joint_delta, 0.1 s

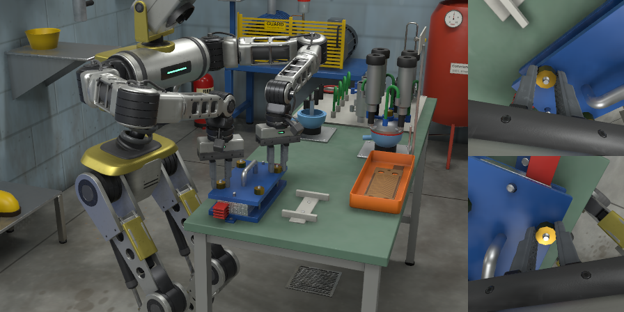R joints 96 29 -105 125 -93 77 136, 311 -67 56, 0 0 -100, -65 -76 0, 24. L joints 94 36 -103 117 88 -79 -135, 369 106 57, 0 0 -100, -57 -82 0, 24. Torso joints 329. Base. Camera 1244 -1231 708, -57 74 -36, 80 61 0

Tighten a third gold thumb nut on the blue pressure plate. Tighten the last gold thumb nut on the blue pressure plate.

R496501504500498503600512 L498500502500499498405512 B500500500
